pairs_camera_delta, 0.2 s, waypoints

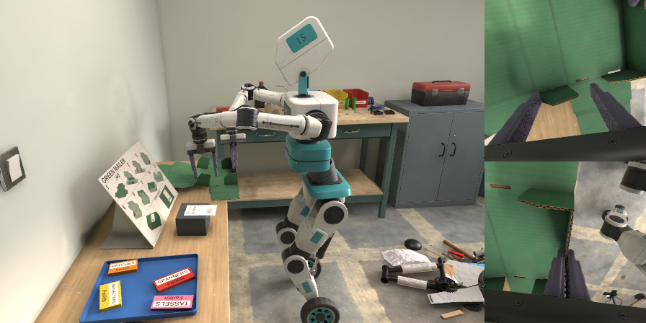R -38 26 1753, 7 100 -2, 100 -7 6, 3. L -172 63 1612, 12 92 36, 99 -13 -1, 86. Base. Camera 698, -3 -93 -36

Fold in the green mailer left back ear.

R: position x=-7 y=+1 z=+0 rotation rx=+0.1 ry=+1.9 rz=+1.8 grip=-3 | L: position x=+21 y=-10 z=-1 rotation rx=+0.2 ry=+1.6 rz=-2.8 grip=-2 | base forward=+0 left=+0 turn_left=+0.0
